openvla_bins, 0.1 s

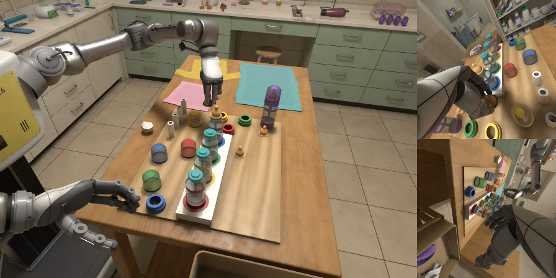R -169 163 495, 87 47 13, 14 -50 85, 78, tips 11 4 134, 25 98 136, 6 98 135, -11 99 131. L -1 -146 949, -3 76 65, -29 -62 73, 20, tips 15 -31 134, 25 -67 135, 6 -66 135, -11 -44 66. Base. Camera 1499, 2 -77 -64

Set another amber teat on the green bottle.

128 128 128 128 128 128 191 128 128 128 128 128 128 128 128 128 128 128 128 129 126 109 127 127 126 10 128 127 127 128 129 127 128 128 128 128 127 127 128 128 128
